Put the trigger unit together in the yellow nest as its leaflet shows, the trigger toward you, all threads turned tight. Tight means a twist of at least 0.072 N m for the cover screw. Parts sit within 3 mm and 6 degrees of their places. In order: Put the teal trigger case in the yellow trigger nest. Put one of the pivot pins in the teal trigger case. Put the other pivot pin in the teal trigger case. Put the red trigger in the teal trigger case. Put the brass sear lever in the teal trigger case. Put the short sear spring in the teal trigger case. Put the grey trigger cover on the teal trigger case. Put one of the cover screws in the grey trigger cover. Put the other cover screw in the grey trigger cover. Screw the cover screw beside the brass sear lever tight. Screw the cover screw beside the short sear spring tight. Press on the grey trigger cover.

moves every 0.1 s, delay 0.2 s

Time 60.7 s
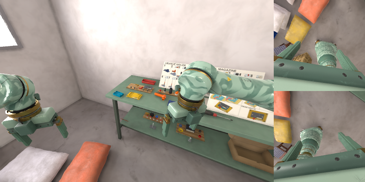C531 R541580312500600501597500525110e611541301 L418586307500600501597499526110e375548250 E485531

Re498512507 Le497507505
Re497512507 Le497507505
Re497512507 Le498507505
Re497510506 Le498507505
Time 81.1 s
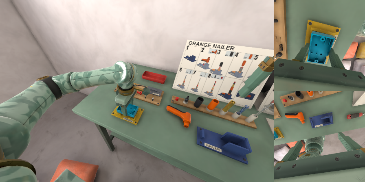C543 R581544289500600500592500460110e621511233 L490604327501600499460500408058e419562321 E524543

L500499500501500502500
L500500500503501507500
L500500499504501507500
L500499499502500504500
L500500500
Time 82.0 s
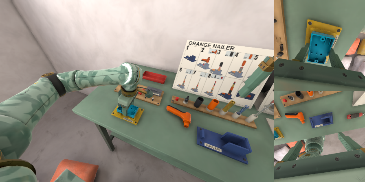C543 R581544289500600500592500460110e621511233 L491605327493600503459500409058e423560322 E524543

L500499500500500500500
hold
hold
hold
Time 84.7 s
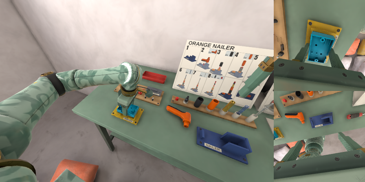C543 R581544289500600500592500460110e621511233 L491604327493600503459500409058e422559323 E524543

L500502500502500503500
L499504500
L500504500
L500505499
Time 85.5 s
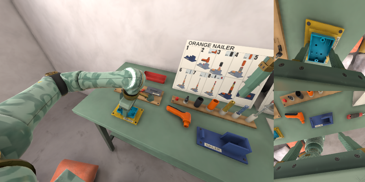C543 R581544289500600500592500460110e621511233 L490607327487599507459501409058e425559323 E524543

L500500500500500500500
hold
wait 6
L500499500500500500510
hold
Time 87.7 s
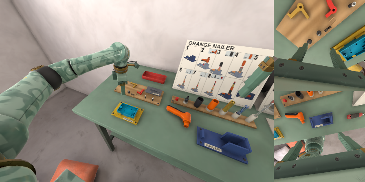C543 R581544289500600500592500460110e621511233 L480598361498600500525501403068e419553323 E524543

hold
L500500500
L500500500
hold
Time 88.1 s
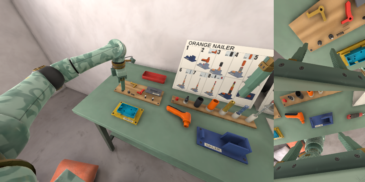C543 R581544289500600500592500460110e621511233 L478598367500600500537500407068e421553324 E524543

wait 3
L500506499500500500460
L501512499500500500460
L501514499500500500464
L500512499
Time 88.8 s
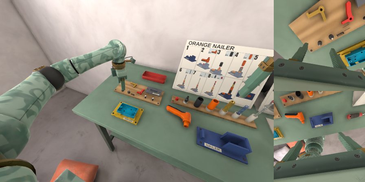C543 R581544289500600500592500460110e621511233 L478599367500600500537500407053e421554324 E524543

L499506499
hold
hold
hold
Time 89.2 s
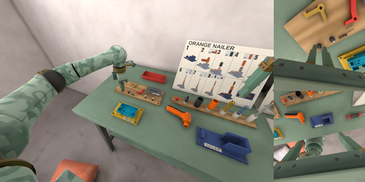C543 R581544289500600500592500460110e621511233 L479604367500600500537500407017e421556323 E524543

hold
L500499500500500500483
hold
L500500499
L500500499
L500494499
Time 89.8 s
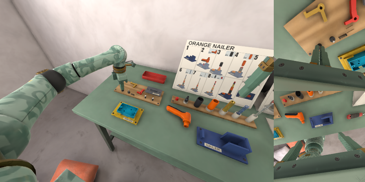C543 R581544289500600500592500460110e621511233 L479604367500600500537500407005e421556323 E524543

L500484498500499500500
L502480486500493500500
L506483466500482500500
L508489450500473500500
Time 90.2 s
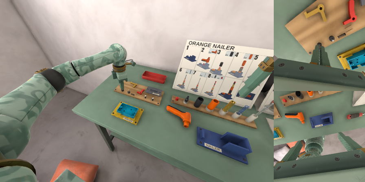C543 R581544289500600500592500460110e621511233 L479601367500600500537500407004e421554323 E524543

L508495442499468500500
L508499440499468500500
L509500442499469500500
L507502452498474500500
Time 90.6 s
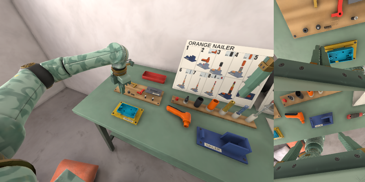C543 R581544289500600500592500460110e621511233 L482596348500600501568501427004e414549322 E524543

L505506468498483500500
L503507483499491499500
hold
L500500498500499500500
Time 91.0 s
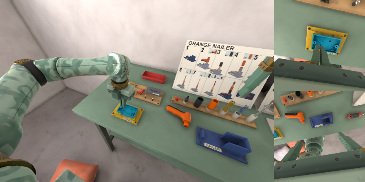C543 R581544289500600500592500460110e621511233 L485598328500600500590500457004e412546322 E524543

hold
hold
hold
L500501500
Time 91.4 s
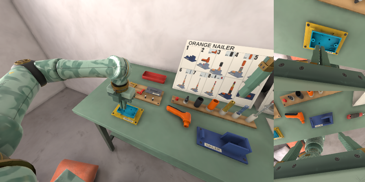C543 R581544289500600500592500460110e621511233 L485598326500600500592500460004e412546321 E524543

L500503501
L500504501
L500504500
L500505499
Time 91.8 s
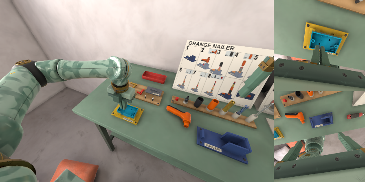C543 R581544289500600500592500460110e621511233 L485600326500600500592500460004e412547321 E524543

L500505499
L500505500
L500505500
L500505500
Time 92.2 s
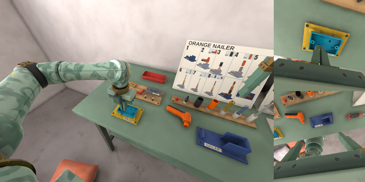C543 R581544289500600500592500460110e621511233 L485602326500600500592500460004e412548321 E524543

L500499500
L500498500
hold
hold
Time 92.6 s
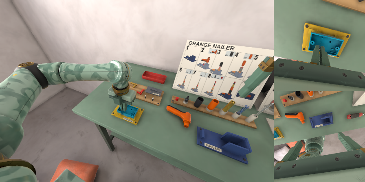C543 R581544289500600500592500460110e621511233 L485602326500600500592500460004e413549321 E524543

hold
hold
L500495499
L500492499
L500492500
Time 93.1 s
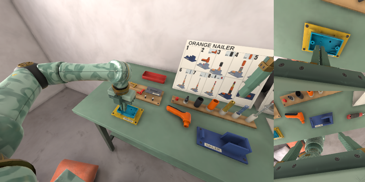C543 R581544289500600500592500460110e621511233 L485602326500600500592500460004e412548321 E524543

L500493500
L500495500
hold
hold
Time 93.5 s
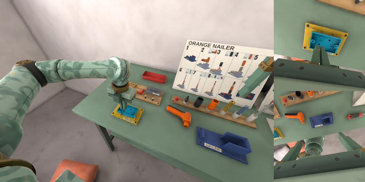C543 R581544289500600500592500460110e621511233 L485599326500600500592500460004e412547321 E524543

hold
L500500499
L500501499
L500503500
L500504500
L500505500
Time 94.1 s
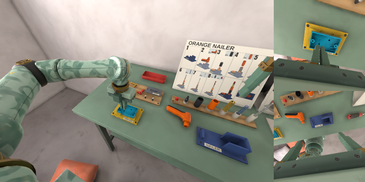C543 R581544289500600500592500460110e621511233 L485599326500600500592500460004e413546322 E524543

L500505500
L499505499
L499505499
L500505500
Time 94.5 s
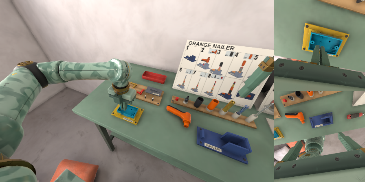C543 R581544289500600500592500460110e621511233 L485602326500600500592500460004e413548321 E524543

L500506500
L500504500
hold
hold
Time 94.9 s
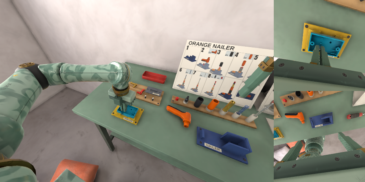C543 R581544289500600500592500460110e621511233 L485604326500600500592500460004e413549321 E524543

L500501500500500500510
L500501500500500500508
hold
hold
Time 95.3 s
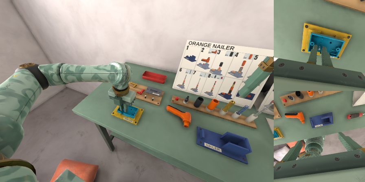C543 R581544289500600500592500460110e621511233 L485604326500600500592500460014e412549321 E524543

L500494500
L500487501
L501485511
L504489529
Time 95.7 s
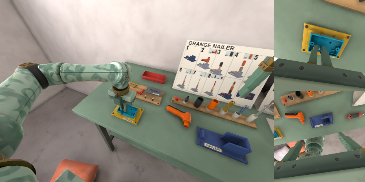C543 R581544289500600500592500460110e621511233 L485603327500600500592500460012e413549321 E524543

L505494544
L506496551
L506497551
L505497547
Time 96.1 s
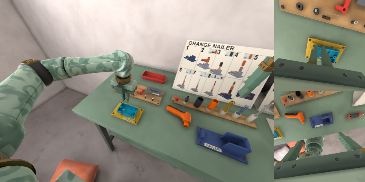C543 R581544289500600500592500460110e621511233 L487599341500600499592500460012e416547323 E524543

L504497539
L503498527
L502499515
L500499506
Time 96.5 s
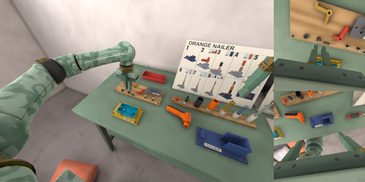C543 R581544289500600500592500460110e621511233 L489598360500600499592500460012e425547325 E524543

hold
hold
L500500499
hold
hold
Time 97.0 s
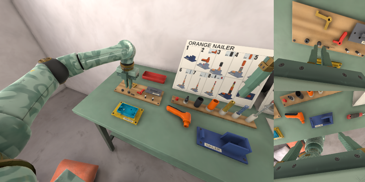C543 R581544289500600500592500460110e621511233 L489598363500600500592500460012e427547326 E524543

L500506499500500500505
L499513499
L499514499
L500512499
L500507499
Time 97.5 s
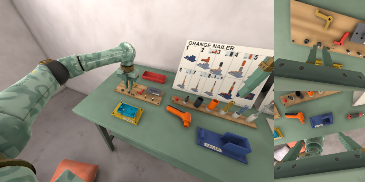C543 R581544289500600500592500460110e621511233 L489601363500600500592500460017e427549326 E524543

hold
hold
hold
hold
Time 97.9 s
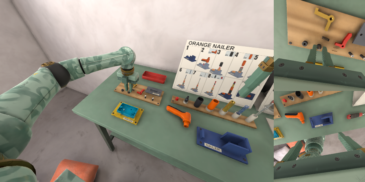C543 R581544289500600500592500460110e621511233 L489604363500600500592500460017e427550326 E524543

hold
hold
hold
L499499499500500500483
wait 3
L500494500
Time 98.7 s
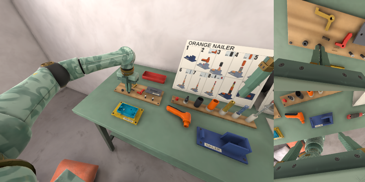C543 R581544289500600500592500460110e621511233 L489604363500600500592500460004e426550326 E524543

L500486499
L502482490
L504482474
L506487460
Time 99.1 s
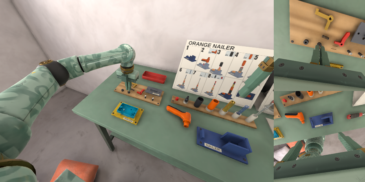C543 R581544289500600500592500460110e621511233 L489600362500600500592500460004e426549326 E524543

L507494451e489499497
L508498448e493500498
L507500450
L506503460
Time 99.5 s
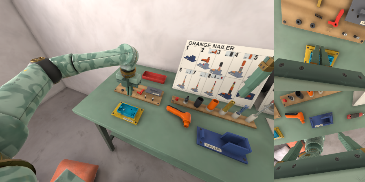C543 R581544289500600500592500460110e621511233 L492596344500600501592500460004e422546325 E524543

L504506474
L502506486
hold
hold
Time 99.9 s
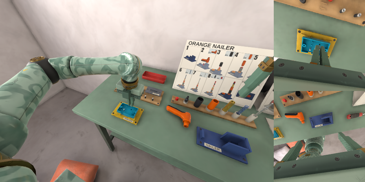C543 R581544289500600500592500460110e621511233 L494598329500600500592500460004e422546325 E524543

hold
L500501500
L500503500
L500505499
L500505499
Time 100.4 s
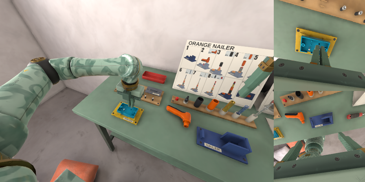C543 R581544289500600500592500460110e621511233 L494599329500600500592500460004e422546325 E524543

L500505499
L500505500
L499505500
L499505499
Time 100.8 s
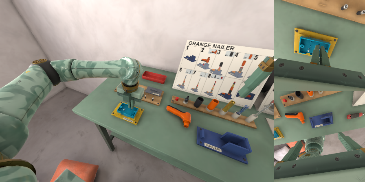C543 R581544289500600500592500460110e621511233 L494601328500600500592500460004e422548325 E524543

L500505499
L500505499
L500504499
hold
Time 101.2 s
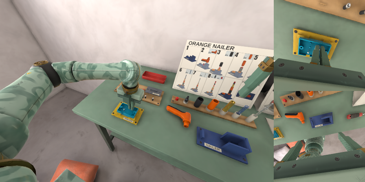C543 R581544289500600500592500460110e621511233 L494604329500600500592500460004e422549325 E524543

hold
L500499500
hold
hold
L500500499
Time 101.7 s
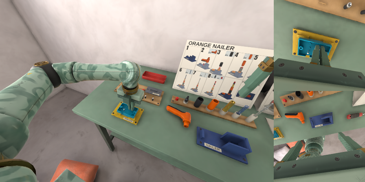C543 R581544289500600500592500460110e621511233 L494604329500600500592500460004e422550324 E524543

L500500499500500500511
hold
hold
hold
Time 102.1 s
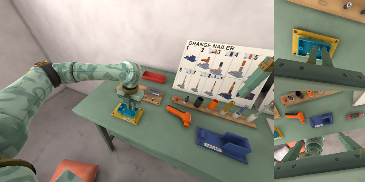C543 R581544289500600500592500460110e621511233 L494604328500600500592500460015e422550324 E524543

L500496500
L501489501
L504486509
L511491527
L518497542
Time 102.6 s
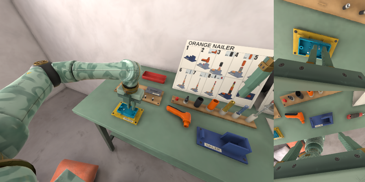C543 R581544289500600500592500460110e621511233 L495602329500600500592500460015e422548325 E524543

L521500549
L521500551501501499500
L520500548
L517500541
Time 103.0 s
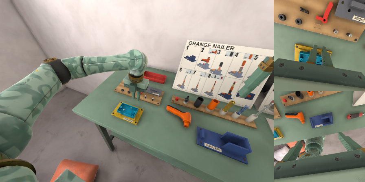C543 R581544289500600500592500460110e621511233 L502600345500600499592500460015e431547327 E524543

L512500529
L507500518
L503500508
hold
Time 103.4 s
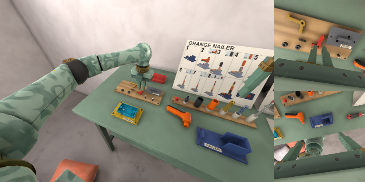C543 R581544289500600500592500460110e621511233 L509600363500600499591500459015e445548328 E524543

hold
hold
L500506499500502500500
L499513499500504500500
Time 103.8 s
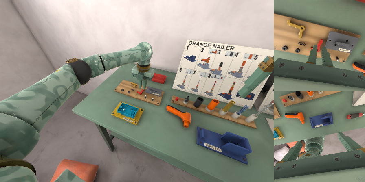C543 R581544289500600500592500460110e621511233 L510600365500600500591500459015e447548328 E524543

L499515499500504500500
L500512499
L500507499
hold
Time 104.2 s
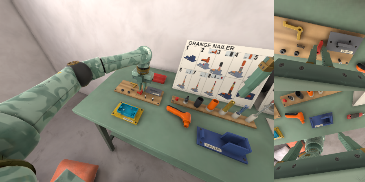C543 R581544289500600500592500460110e621511233 L510605365500600500589500455015e447551327 E524543

hold
hold
L500499499500500500493
hold
hold
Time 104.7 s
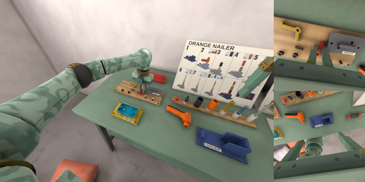C543 R581544289500600500592500460110e621511233 L510607365500600500589500455015e447552327 E524543

L499500500501500500496
L499494500501501500496
L499484499
L496480493500512500500
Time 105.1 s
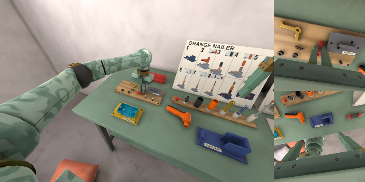C543 R581544289500600500592500460110e621511233 L510607364500600500589500455011e447552327 E524543

L491483484499532500500
L486490478499547500500
L484496475499553500500e477512497
L483499473499555501500
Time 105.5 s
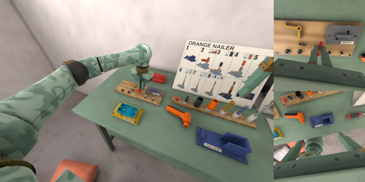C543 R581544289500600500592500460110e621511233 L508600361501600501576500435011e443550328 E524543

L483500472499556501500
L483501472499557501500
L483501472499557500500
L483500473499556500500e482514493
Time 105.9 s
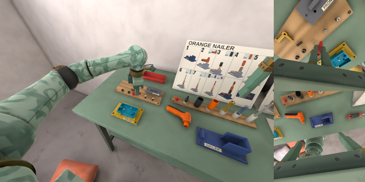C543 R581544289500600500592500460110e621511233 L501599350500600501503501400011e432555326 E524543

L483500473499556501500e484514492
L483500473499557501500e484513491
L484500472499557500500e484513491
L484501473499555500500e485512491
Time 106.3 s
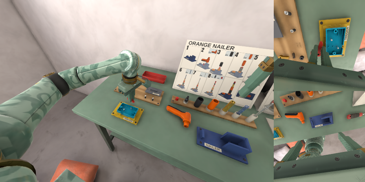C543 R581544289500600500592500460110e621511233 L493599338500600500426500433011e424560323 E524543

L484501475499553501500e486510491
L487500478500544501500e487503494
L490500484500531500500e490500496
L494500491499518500500
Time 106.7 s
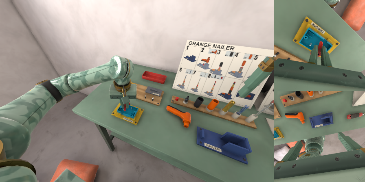C543 R581544289500600500592500460110e621511233 L486600327500600500401500510011e417566319 E524543

hold
L500500499500502501500
hold
hold
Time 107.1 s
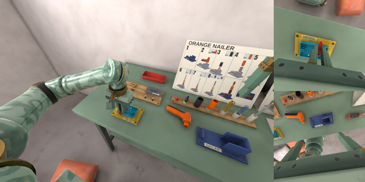C543 R581544289500600500592500460110e621511233 L483600322500600500409500540011e414566317 E524543

hold
L499499499500502500500
L499500499500507500500
L499502500500508500500
